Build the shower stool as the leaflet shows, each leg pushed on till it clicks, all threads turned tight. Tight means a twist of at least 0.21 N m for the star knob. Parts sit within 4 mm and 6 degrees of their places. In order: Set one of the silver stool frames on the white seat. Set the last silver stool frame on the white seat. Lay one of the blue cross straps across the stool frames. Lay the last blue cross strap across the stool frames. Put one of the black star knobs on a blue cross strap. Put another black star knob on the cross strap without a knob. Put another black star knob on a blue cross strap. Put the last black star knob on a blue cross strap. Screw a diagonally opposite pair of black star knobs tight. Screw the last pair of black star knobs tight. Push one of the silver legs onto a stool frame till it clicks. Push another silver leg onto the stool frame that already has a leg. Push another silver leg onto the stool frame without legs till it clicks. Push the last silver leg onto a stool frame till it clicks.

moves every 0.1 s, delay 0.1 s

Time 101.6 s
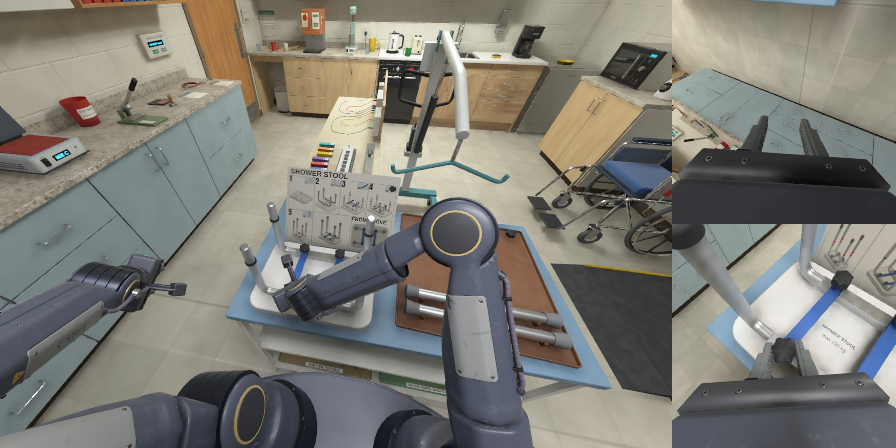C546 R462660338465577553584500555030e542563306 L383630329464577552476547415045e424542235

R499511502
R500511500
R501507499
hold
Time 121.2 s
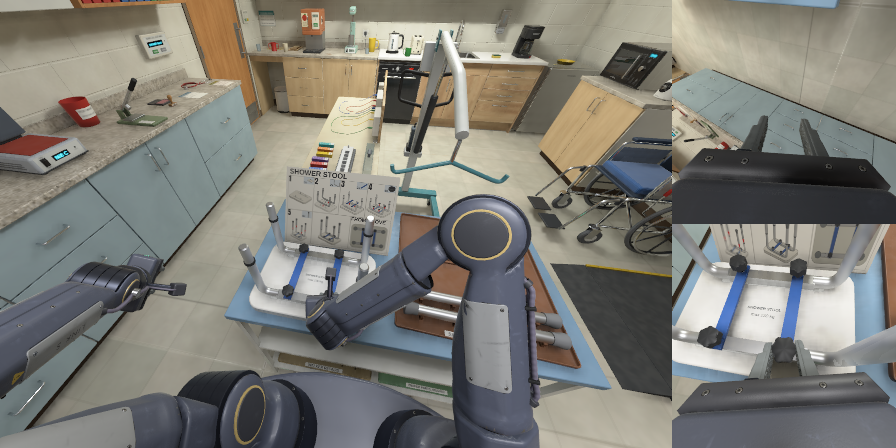C546 R493660332498576565600500503031e546557301 L383630329464577552476547415045e423542235

R501511500
R501507499
hold
hold
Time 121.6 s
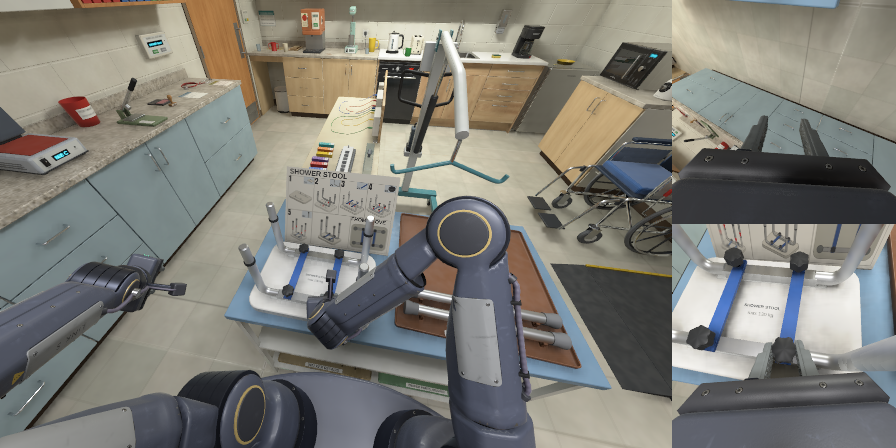C546 R493665333498576565600500503031e544560303 L383630329464577552476547415045e424542235

hold
R500503499
R500506499500500500514
R501505499
hold
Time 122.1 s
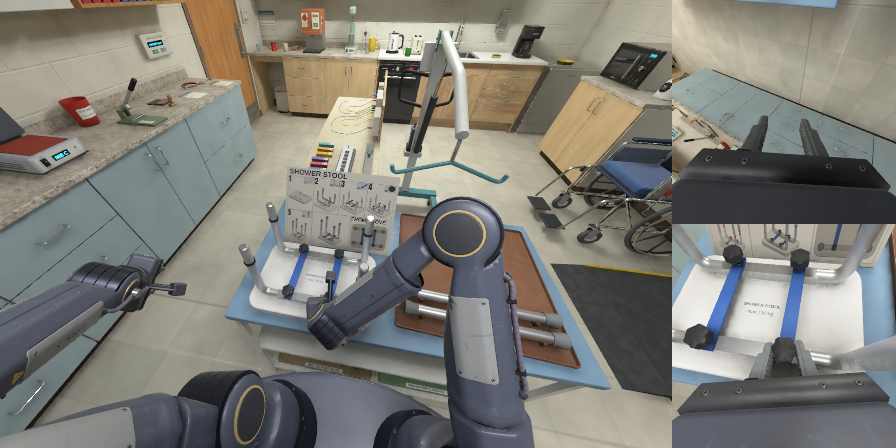C546 R493666333498576565600500503031e543561304 L383630329464577552476547415045e424542235

hold
hold
hold
R501497499
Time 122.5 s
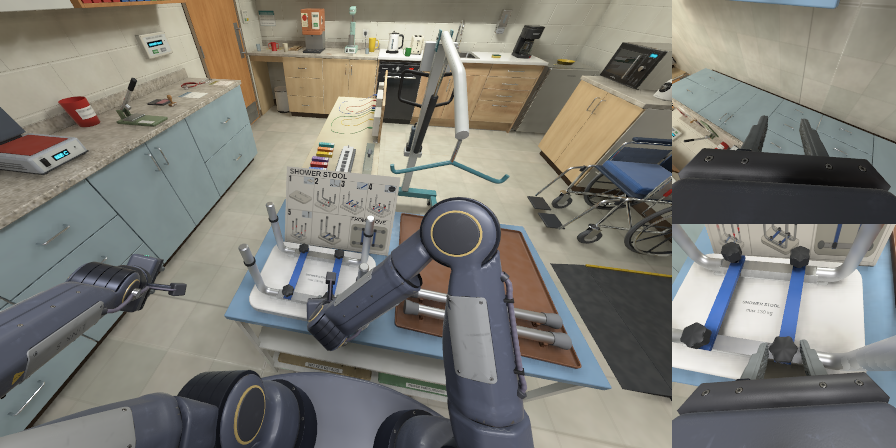C546 R493667333498576565600500503045e543561305 L383630329464577552476547415045e424542235

R501490496
R501482492
R501476490
R500474490 L503498498
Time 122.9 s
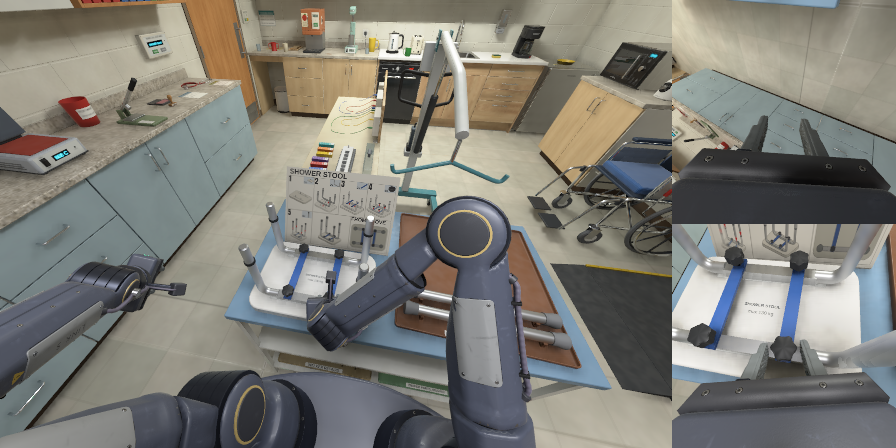C546 R493663332498576565600500503045e544559302 L383630329464577552476547415045e424542235

R494477493503497498500 L511490497501497499500
R488483497505493497500 L521481496501492498500
R489489499507489495500 L530472494501488496500
R493493501509486493500 L535466493502484495500
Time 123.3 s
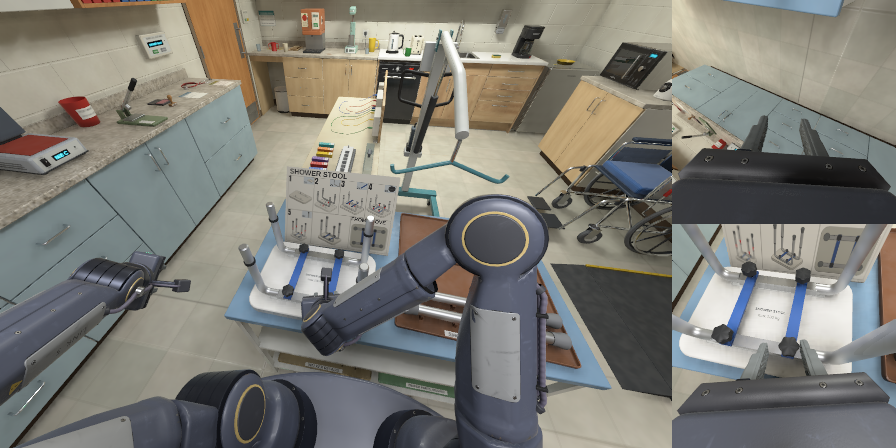C546 R490654329496574567600498508045e545553296 L388626328462577551482548414045e425543231

R495495502510485492500 L537465494502483494500
R495495502510485492500 L539465497502482493500
R496496502509485491500 L540469500502482493500
R496496502508485490500 L540473503502482493500
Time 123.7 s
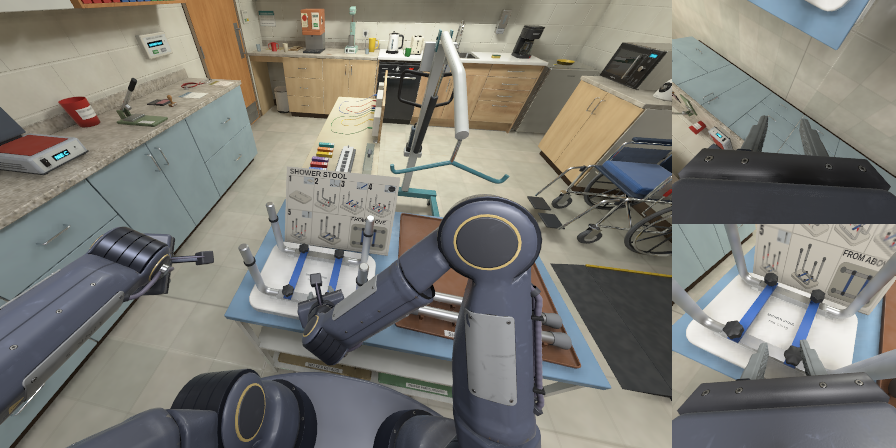C546 R487651330489565575595484528045e542552295 L403612326457579543507551414045e426546225

R496496503507485489500 L542476507502482492500
R496496503505486488500 L544480511502482492500
R498497504504487487500 L544488515502482492500
R499499504502487486500 L544494518502482491500
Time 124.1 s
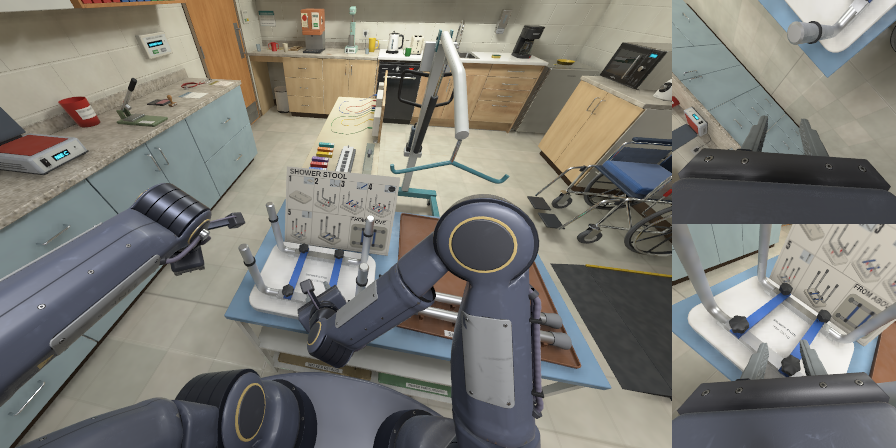C546 R485650332483560578583466545045e541552294 L420602328456583534534551421045e425542234

R501501504498488485500 L541501521501483491500
R503502504495490485500 L540507523501483491500
R505503503492493485500 L537513525502483491500
R507505502488495486500 L533518525502483491500
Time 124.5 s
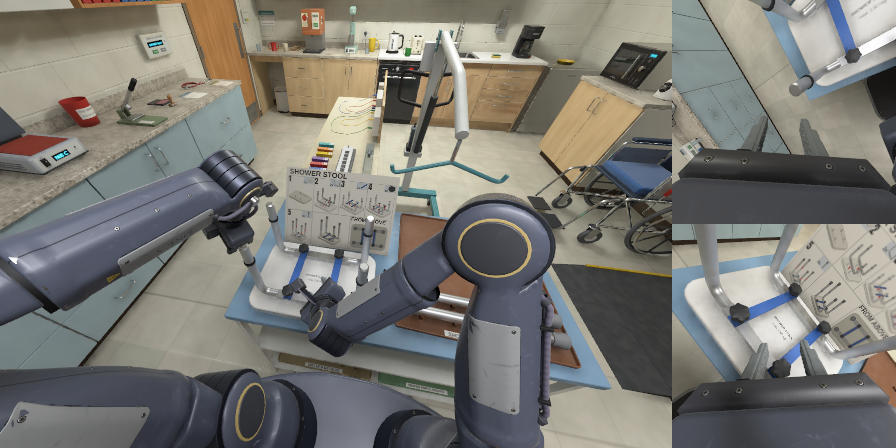C546 R486651334484567573562450560045e543549291 L440603338460588523562545436045e424538261

R507505500485496488500 L529523525501483491500
R507505499484497490500e513501504 L527526526501483491500
R506504498483498492500 L523528526501483491500
R506505497482499494500 L521530525501483491500
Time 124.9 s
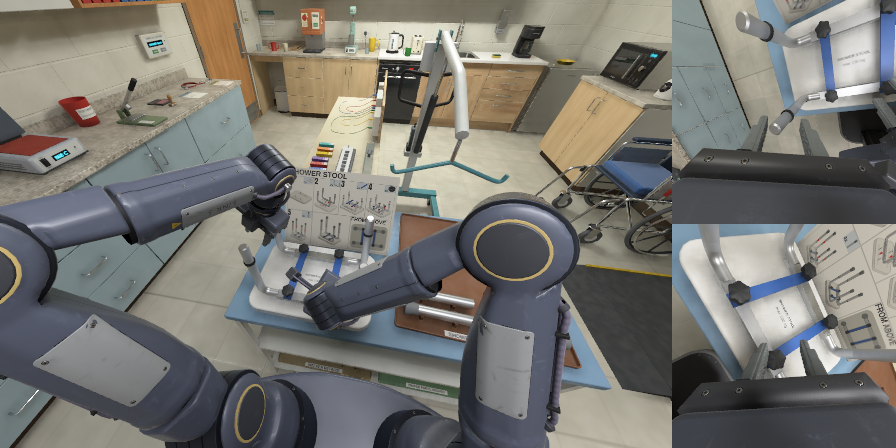C546 R488653334492581558552454572045e546548290 L450612348465593515580538453045e425539278

R506505496481500495500 L519531524501484491500
R506504495481500496500 L518532523501484491500
R505503495480500497500 L516534523500483490500
R505503496481500498500 L515534523500483490500
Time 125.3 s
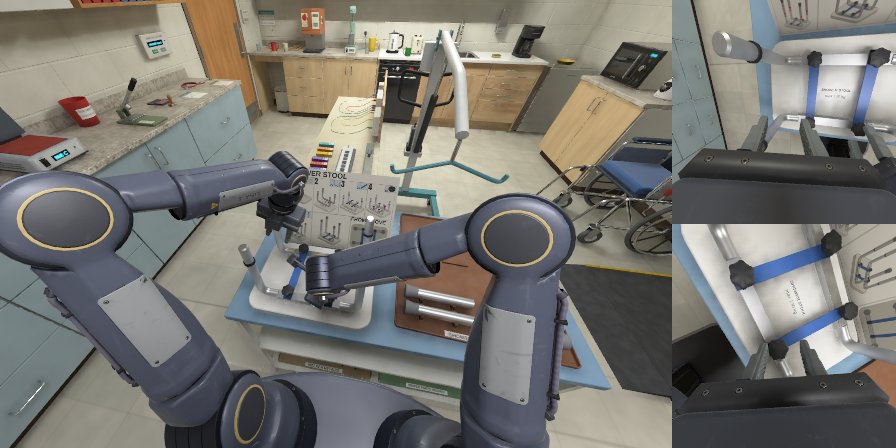C546 R491655333498595530549474583045e553554298 L460627360476597507594525478045e428546299

R505503496482501499500 L513534523500483490500
R505503496484501499500 L513534523500484491500
R504502497488501500500 L512535523500484491500
R503501497491501500500 L512534521500485491500
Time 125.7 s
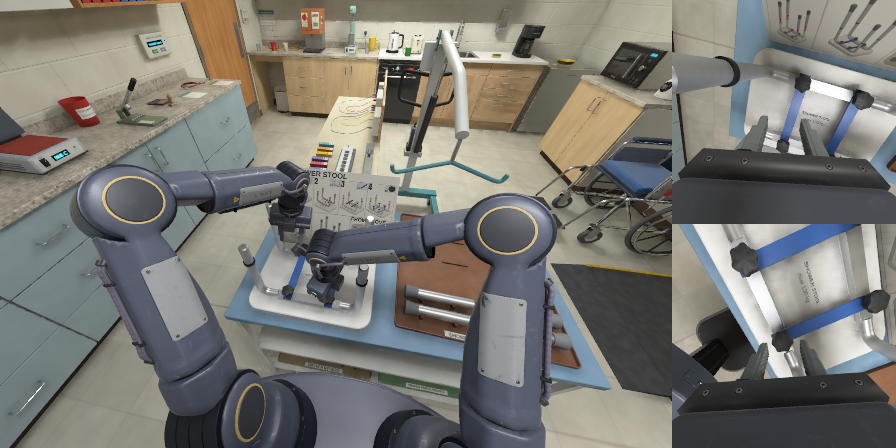C546 R492656332500600508549493587045e556559303 L465641369488599502599512499045e429552309

R503500498 L510529518500488493500
L508523515500491495500
L506516510500494496500
L505512507500496497500
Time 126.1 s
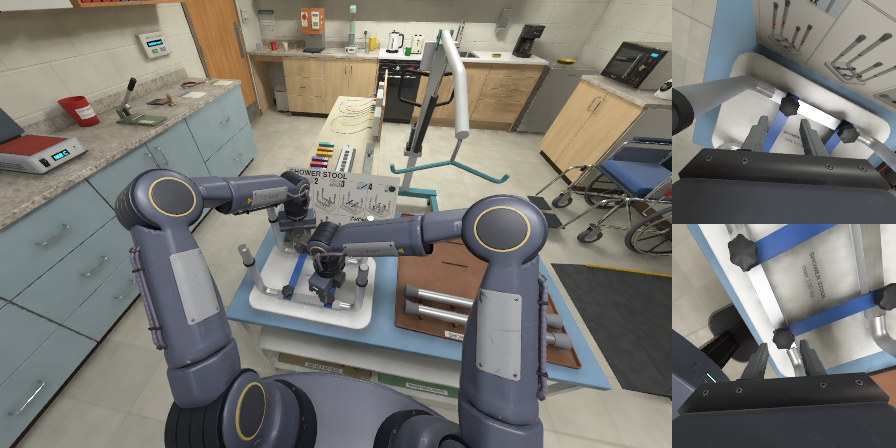C546 R493657331500600499550501587045e557562305 L469653377498600500598502517045e430560319

L503505504
hold
hold
L500499498
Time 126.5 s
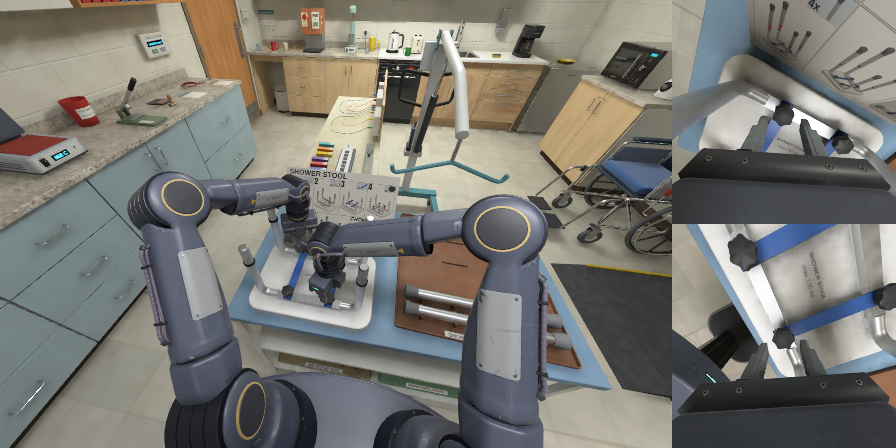C546 R493657331500600500550500587045e557562305 L470657380500600500598500521045e431563321

hold
hold
hold
R500507499500500500495 L501507499500500500495
R501515498 L501514499
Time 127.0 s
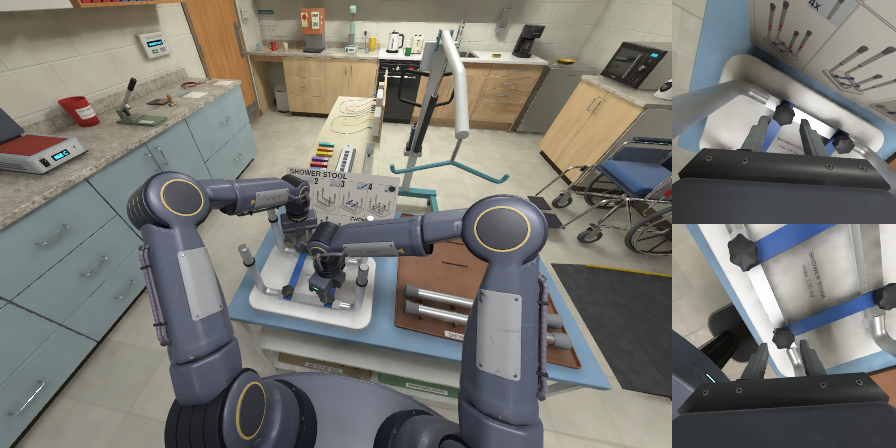C546 R493657331500600500550500587045e557562305 L470657380500600500598500521045e431563321

R501519498 L500519499
R501519498 L500518499
R501517498500500500460 L500517498
R501514498 L500514498
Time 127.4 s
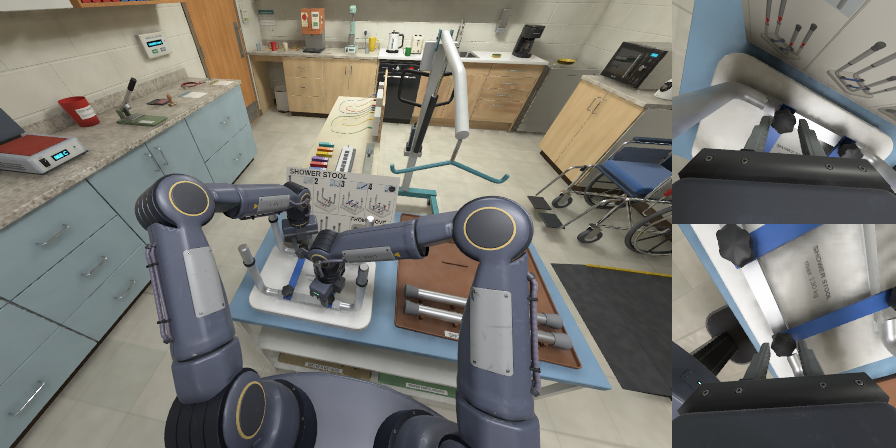C546 R493664331500600499550500587040e556565307 L470664380500600500598500521040e431566324

R501510498 L501508499
hold
hold
R501510498500503500500
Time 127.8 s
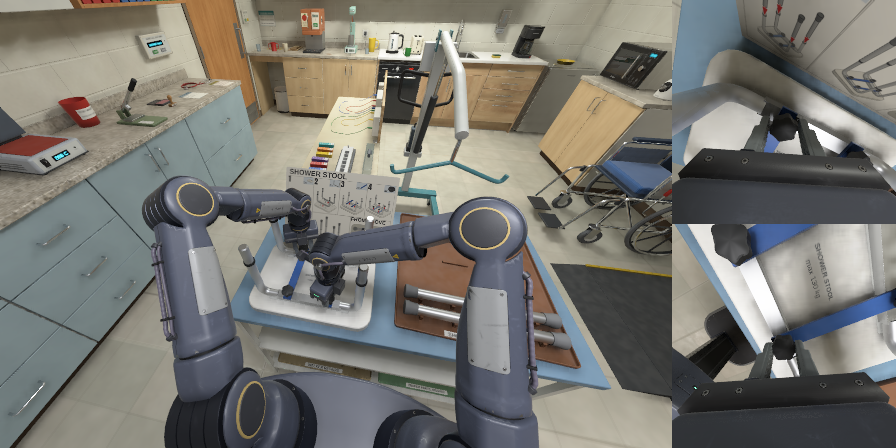C546 R493665331500600500550500587031e555566308 L470668380500600500598500521040e431568326

R501510498500519500500
R501510498499538500500
R501510499499547500500
R501510499499549500500
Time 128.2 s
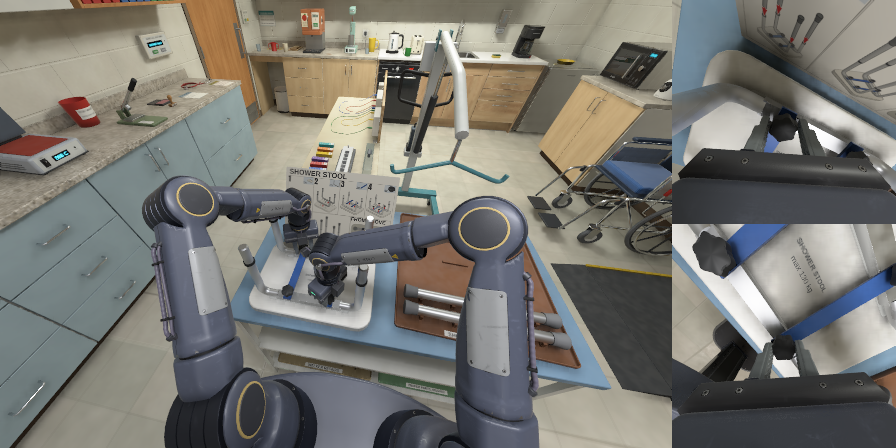C546 R493665331500600500571500570031e554564307 L470668380500600500598500521040e431568326

R501510499500550499500
R501510499500549499500
R501510499500549500500
R502510499500549500500e483494493
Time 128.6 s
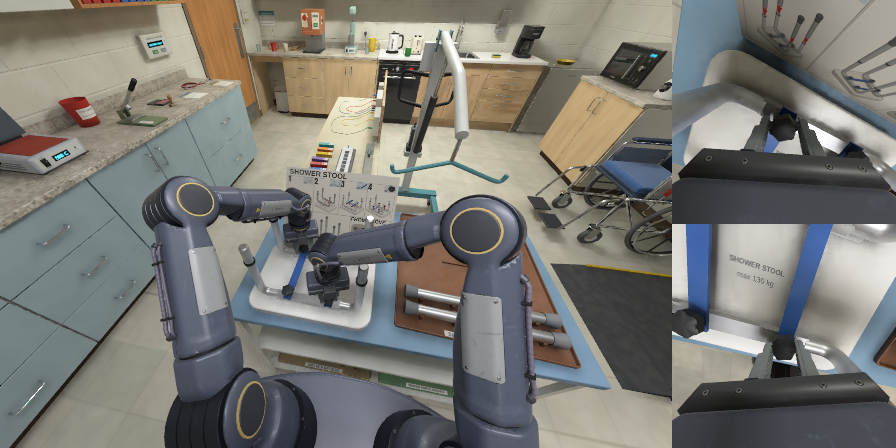C546 R493665331500600500600500507031e549560304 L470668380500600500598500521040e431568326

R502510499499549500500e488498497
R502510499499547500510e491500499 L500499499500500500460
R502509499500531500500e495503502
R502509499500511500500e501506507 L500499499500504501500
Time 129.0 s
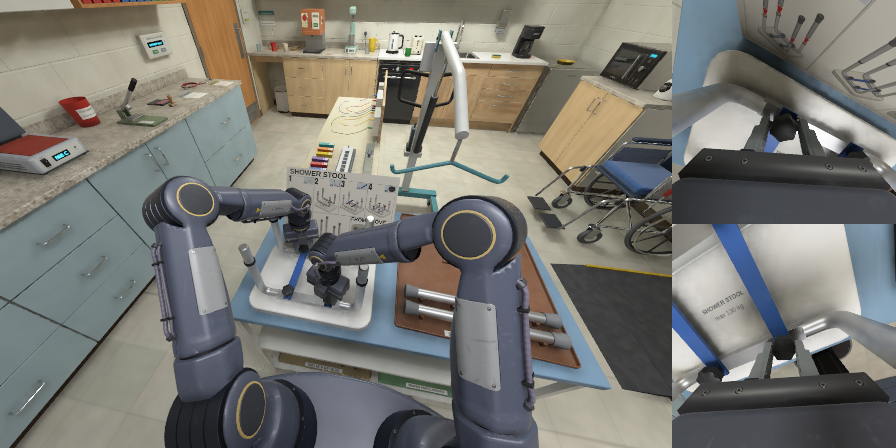C546 R493665331499600500581501441031e545557300 L470668380500600500598500521040e431568326

R503509499500483500500e509512513 L500499500500522501500
R501504499500459500500 L501499499500542500500
R500499498500448500500 L501499499501552500500
R500498499500445500500 L501499499500555500500
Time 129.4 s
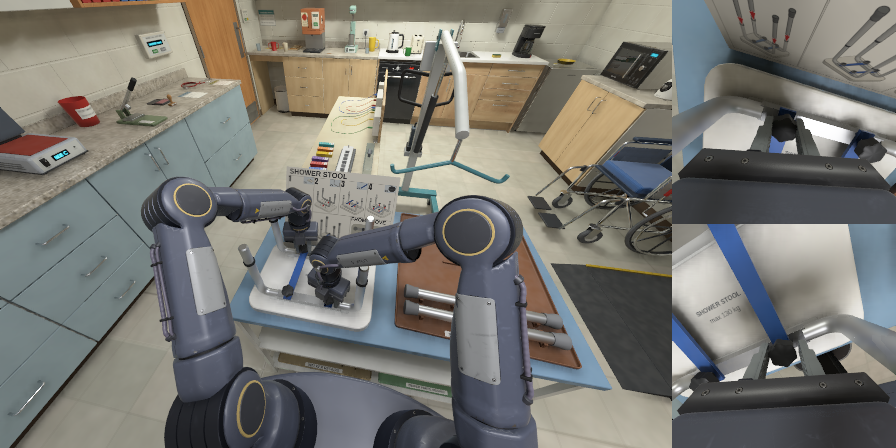C546 R493668331500600500590500456041e548560304 L470668379500600500600500490030e430569326

R501499499500446500500 L501498499500554500500
R501499499500446500500 L501498499500555500500
R501500499500446501500 L501498499500555500500
R501500499500446501500 L501498499500555500500
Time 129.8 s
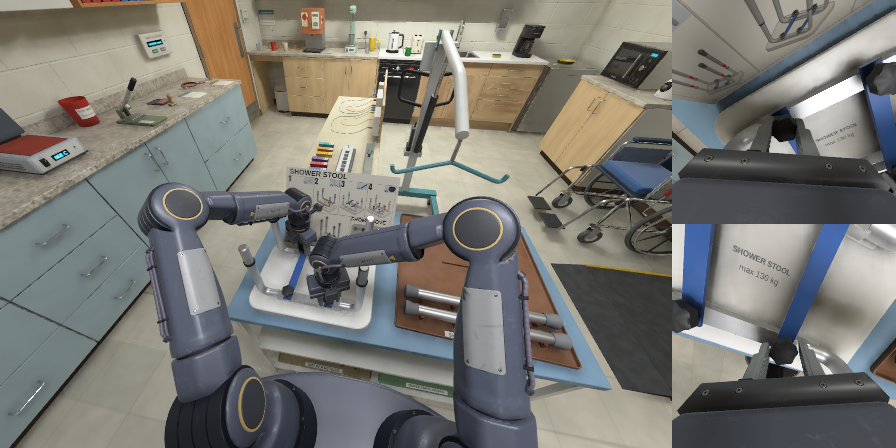C546 R493668331501600499594500535041e554566308 L470668379499600500562500421030e425573326

R501500498500446500500e508511507 L501498499500554500500
R500499499500446500500 L501498499500554500500
R500499499500445500500e507510506 L501498499500555500500
R501500499500445500500 L501498498499555500500
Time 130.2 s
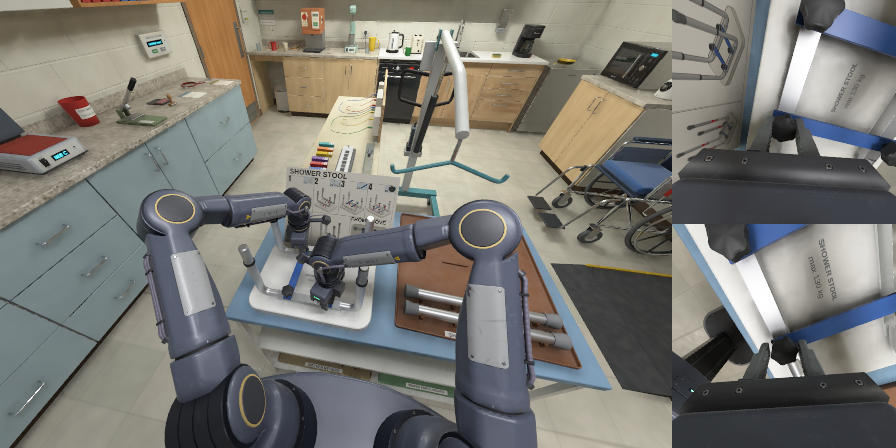C546 R493668331500600499541500591041e558570311 L470668379500600501487501401030e420577327

R501500498500445500500 L501498498500555500500
R501500499500446500500 L501498498500555500500
R501500499500445500500 L501498498499555500500
R501500499500445501500 L501498498500555500500
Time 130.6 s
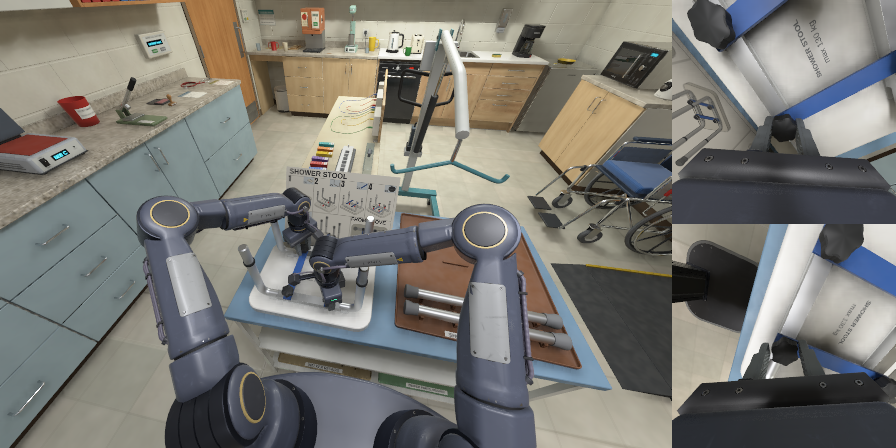C546 R493668331501600500454500589041e562577314 L470668379501600500414501449030e416583328

R501500499500445500500 L501498498500555501500
R500499499500448500460 L501498498500552501510
R500499498500465500500 L501498498500535500500
R501500499500488500500 L501498498500513501500
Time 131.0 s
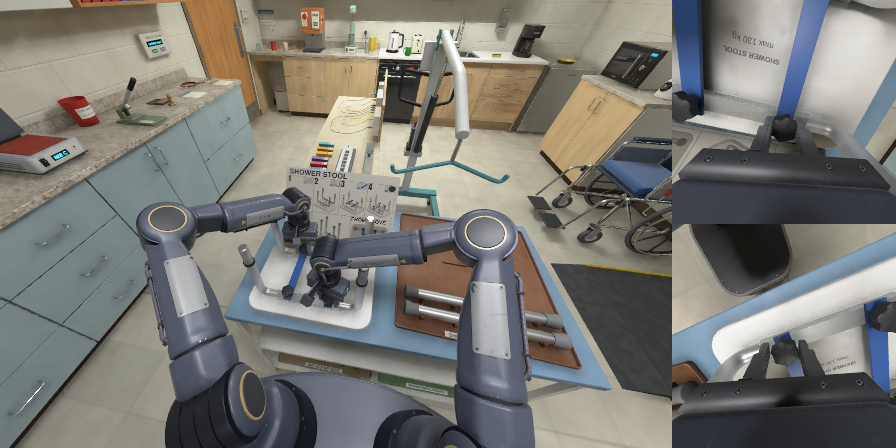C546 R493668331500600500408500539041e565581316 L470668379501600500401501515030e414586329

R502500498500518500500 L500499499500482501500
R501500499500542500500 L501500499500459500500
R501500499500553500500 L501499499500447500500
R501500499500555500500 L501499499500445500500
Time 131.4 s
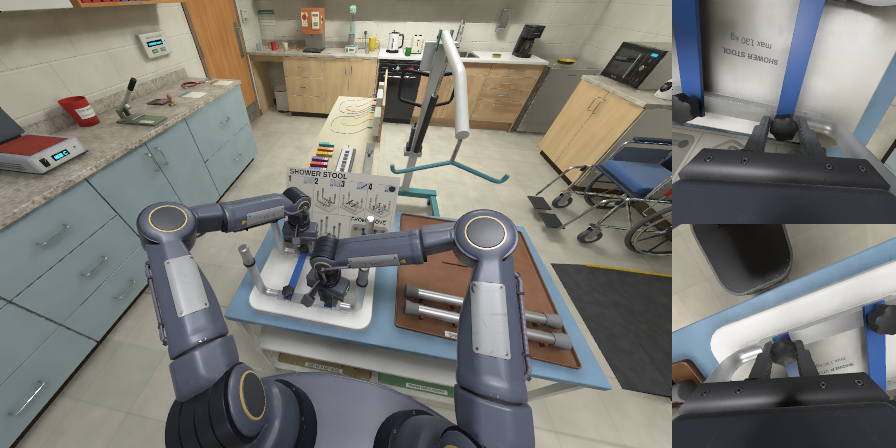C546 R493668331500600500416500554031e564580316 L470668379500600500400500499040e415585329

R501500498500554500500 L500499500500446500500
R501500498500554500500 L500499499500446500500
R501499498500556500500 L500499499500444500500
R501499498500555500500 L501499498500445500500
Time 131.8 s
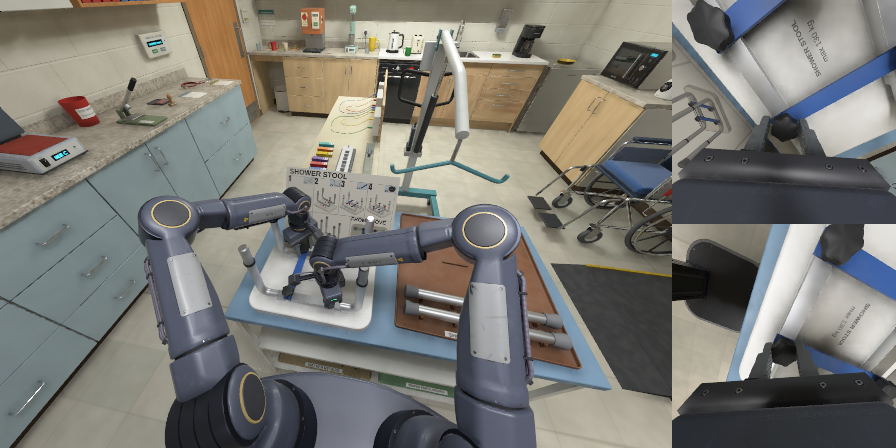C546 R493668331500600500480500598031e561574313 L470668379500600500432500427040e418581328

R501499498500556500500 L501499499500445500500
R501499498500554500500 L501499499501446500500
R501499498500555500500 L501499499501445500500
R501499498500555500500 L501499498500445500500
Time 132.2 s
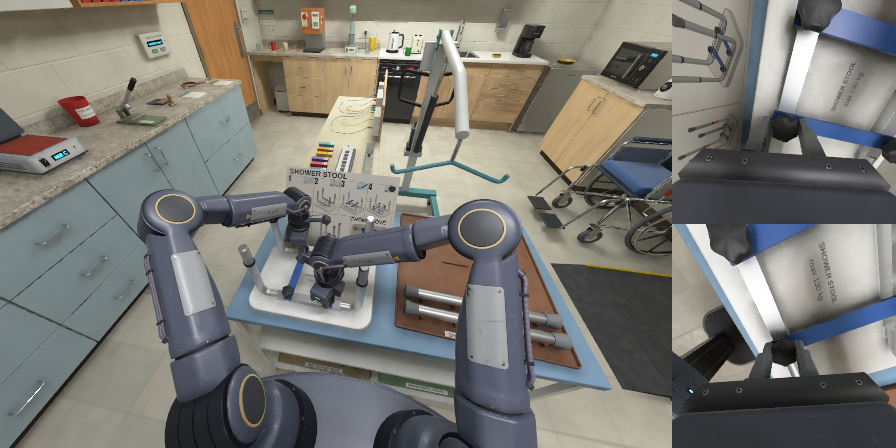C546 R493668331500600500556500583031e557568310 L470668379500600500504500400040e421576327

R501499498500555500500 L500499499500446500500
R501499498500555500500 L500499499500445500500
R501499498500555500500 L501499499500445500500
R501499498500555500500 L501499499500445500500
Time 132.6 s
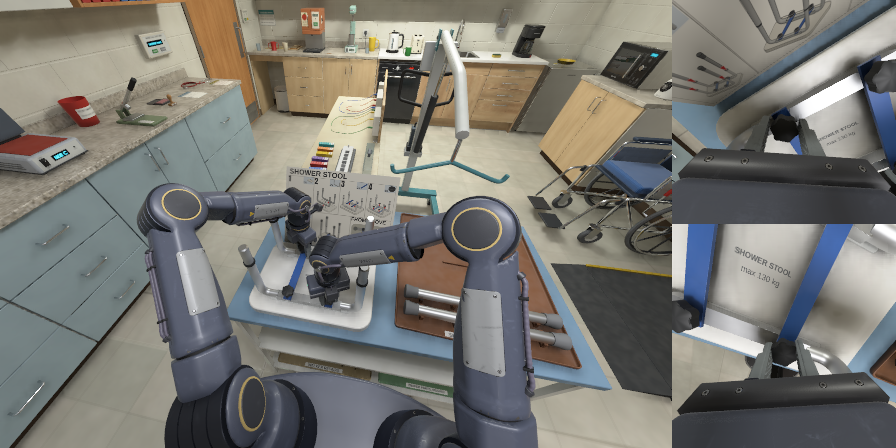C546 R493668331500600500599500517031e552563306 L470668379500600500575500434040e425572326

R501499498500554500500 L501499499500446500500
R501499498500551500510 L500499499500449500460
R501499498500535500500 L501499499500465500500
R501499498500515500500 L501498499500485501500
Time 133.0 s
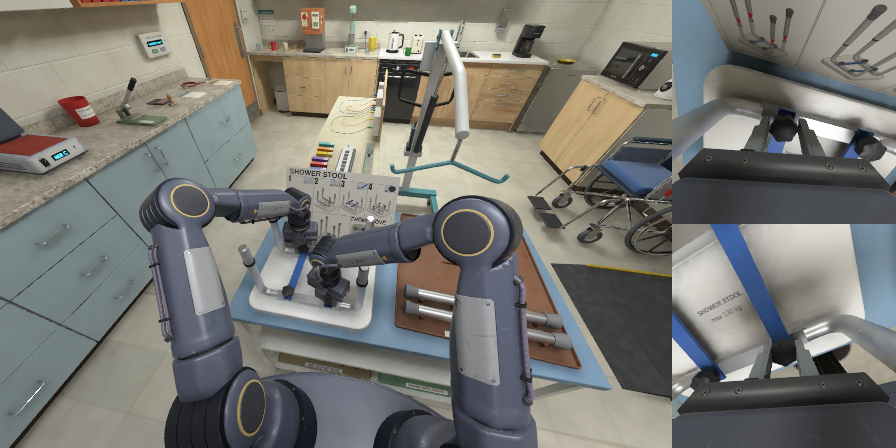C546 R493668331500600500581500441031e546559302 L470668379500600500600500507040e430569325

R501499498500504500500 L500499499500496501500
hold
L501499499
hold
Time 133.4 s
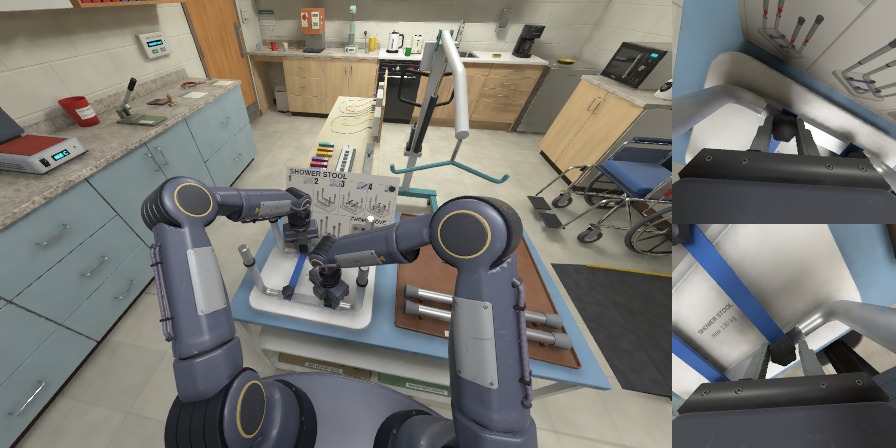C546 R493668331500600500572500431041e545558301 L470668379500600500598500521031e431568325

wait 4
L501499498
hold
hold
R501499499500478500500 L501499498500522500500
R501499499500456500500 L501499498500545500500
R501500499500445500500e513510511 L501499498500555500500
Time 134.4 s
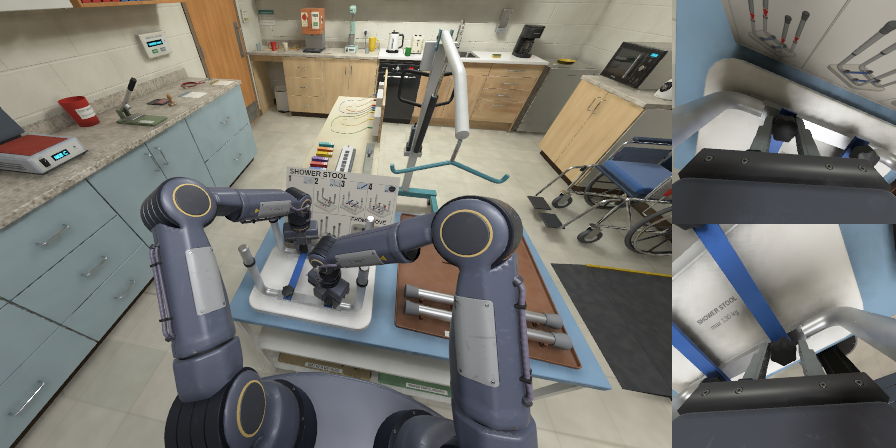C546 R493668331500600500585500448041e546559302 L470668379500600500600500500031e430568325

R500500499500445500500 L501499498500555500500
R500499499500444500500 L501499498500556500500
R501499499500446501500 L501498498500554500500
R501500499500446501500 L501498499500554500500
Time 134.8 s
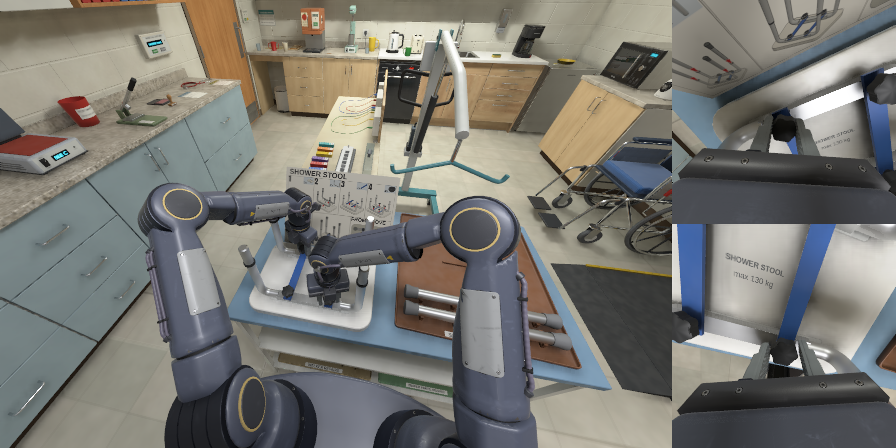C546 R493668331500600500597500526041e552563306 L470668379500600500569500427031e425573326

R501500498500446500500 L501498499500554500500
R501499499500445500500 L501498499500555500500
R501499499500446500500 L501498499500555500500
R501500499500445500500 L501498499500556500500
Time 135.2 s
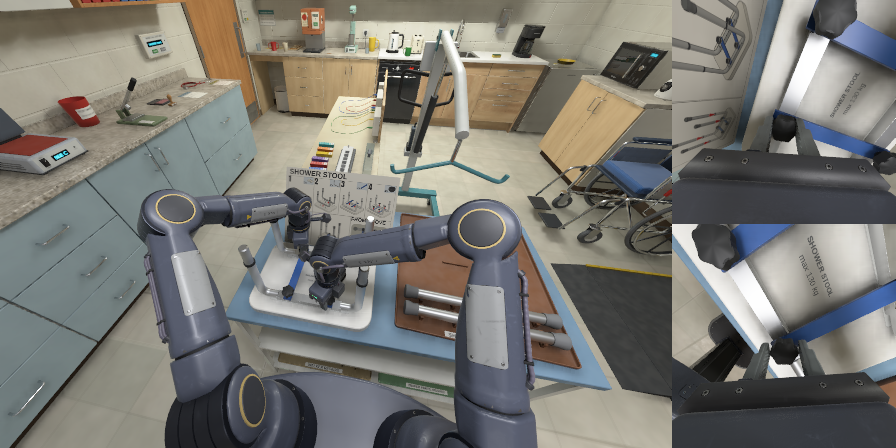C546 R493668331500600499540500592041e558570311 L470668379500600500486500401031e420578328

R501500498500446500500 L501498499500554500500
R501500499500446501500 L501498499500554500500
R501499499500446501500 L501498499500554500500
R501499499500446500500 L501498499500554500500
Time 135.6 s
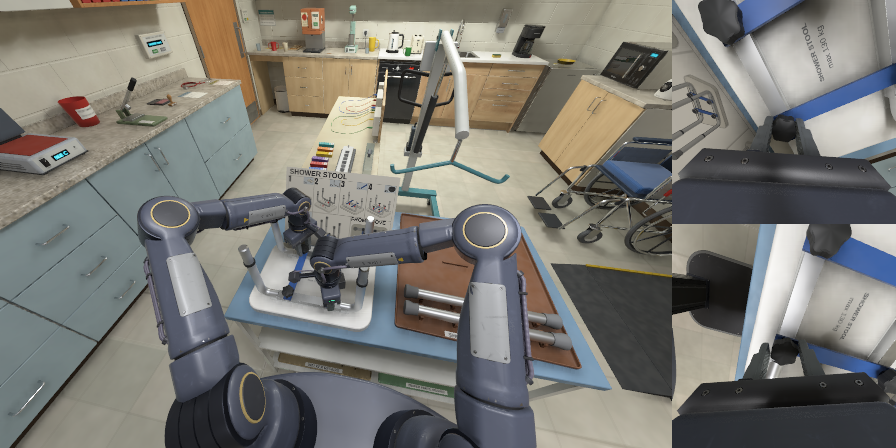C546 R493668331500600500472500596041e561575314 L470668379500600500425500433031e417581328

R500500499500446500500 L501498499500555500500
R500500499500445500500 L501498500500555500500
R501500499500448500460 L501498500500552500510
R501499499500465500500 L501498500500535500500
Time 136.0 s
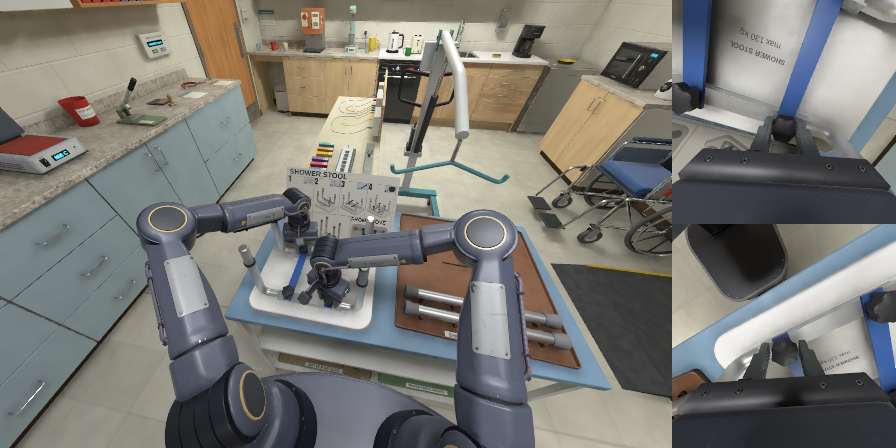C546 R493668331500600500412500547041e564581316 L470668379501600500400501507031e414586329

R501499499500488500500 L501498499500512500500
R500500499500517500500 L501498499500483500500
R501500499500542500500 L501498499500459500500
R501500499500553500500 L501499499500447500500
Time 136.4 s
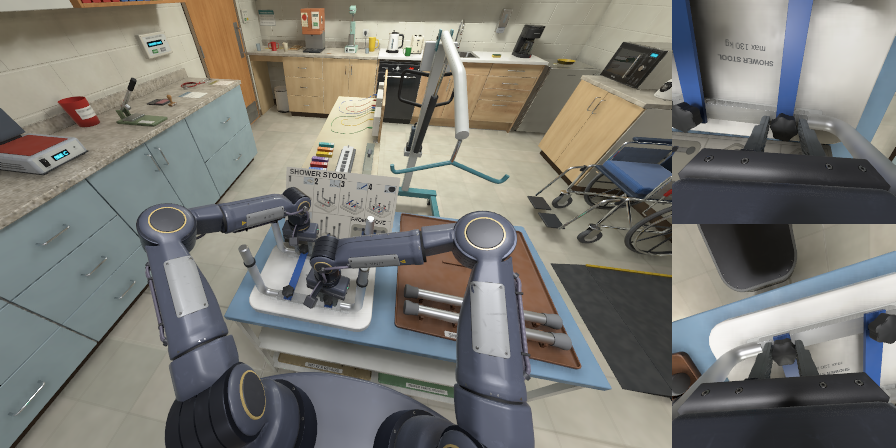C546 R493668331500600500411500545031e565582317 L470668379501600500400501509041e414587329

R501500499500556500500 L500500499500444500500
R501500499500556500500 L500499499500444500500
R501500499500556500500 L500499498500445500500
R501500498500555500500 L501499499500445500500
